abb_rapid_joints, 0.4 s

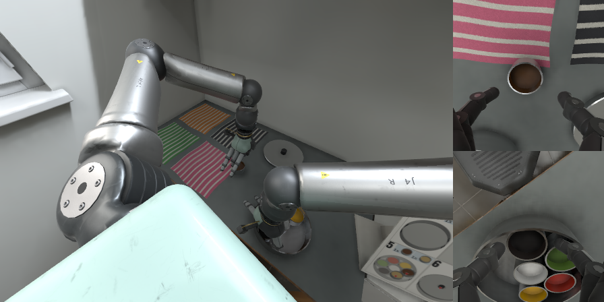R joints 108 -10 -108 120 -68 2 150, 305 69 837, 9 -3 -100, 38 93 0, 65, tips 0 -41 145, 23 103 128, 0 42 147, -23 102 130. L joints 114 57 -122 118 -74 6 -27, 456 311 863, -1 0 -100, 100 8 -1, 78, tips 0 49 145, 23 -103 129, 0 -47 146, -23 -102 130. Torso joints 664. Base. Head 45 48. Camera 110 59 1388, 47 47 -74, 71 -71 0
T_ROB_R: MoveAbsJ [107.6,-9.8,-108.2,120.1,-67.8,1.8,150.2], vmax, fine, tool0;
T_ROB_R: g_MoveTo 65.2;
T_ROB_R: Set_thumb [0.0,-40.8,144.7];
T_ROB_R: Set_index [23.0,103.2,127.8];
T_ROB_R: Set_middle [0.0,42.1,146.9];
T_ROB_R: Set_ring [-23.0,102.1,129.6];
T_ROB_L: MoveAbsJ [114.2,56.8,-122.3,117.6,-73.9,6.2,-27.3], vmax, fine, tool0;
T_ROB_L: g_MoveTo 78.3;
T_ROB_L: Set_thumb [0.0,48.9,144.8];
T_ROB_L: Set_index [23.0,-102.6,129.2];
T_ROB_L: Set_middle [0.0,-47.1,146.4];
T_ROB_L: Set_ring [-23.0,-102.0,129.8];
Set_torso [663.5];
Set_base [0.0,0.0,0.0];
Set_head [45.0,47.9];

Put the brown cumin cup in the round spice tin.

T_ROB_R: MoveAbsJ [111.1,-8.2,-103.8,121.7,-69.7,6.4,151.0], vmax, fine, tool0;
T_ROB_R: g_MoveTo 60.8;
T_ROB_R: Set_thumb [0.0,-40.5,144.7];
T_ROB_R: Set_index [23.0,103.3,127.7];
T_ROB_R: Set_middle [0.0,38.5,146.5];
T_ROB_R: Set_ring [-23.0,105.3,126.2];
T_ROB_L: g_MoveTo 79.1;
T_ROB_L: Set_thumb [0.0,49.7,144.7];
T_ROB_L: Set_index [23.0,-102.5,129.3];
T_ROB_L: Set_middle [0.0,-47.4,146.4];
T_ROB_L: Set_ring [-23.0,-103.6,128.2];
